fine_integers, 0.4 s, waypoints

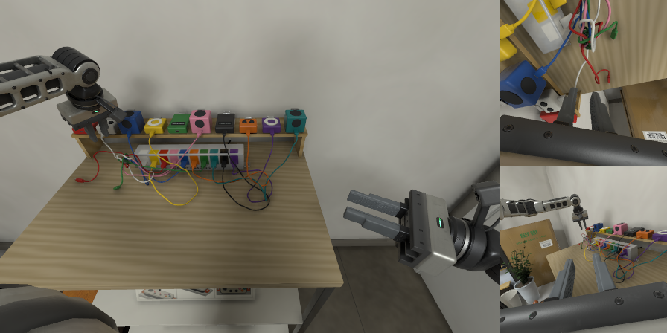R 390 -25 217, 4 100 0, 100 -4 1, 29. L 402 630 164, 7 39 -92, -99 16 -1, 22. Base. Head 25 42. Camera 116 35 505, 67 31 -67, 42 -91 0
39029,-2546,21658,-12352,-11972,-12403,2892,40247,62983,16428,-18188,21348,3702,2177,0,0,0,4350,7344

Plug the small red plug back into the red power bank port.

39028,-2543,21658,-12353,-11975,-12403,2892,33085,72002,7091,-22582,17773,4511,2177,17,10,-4,4344,7342
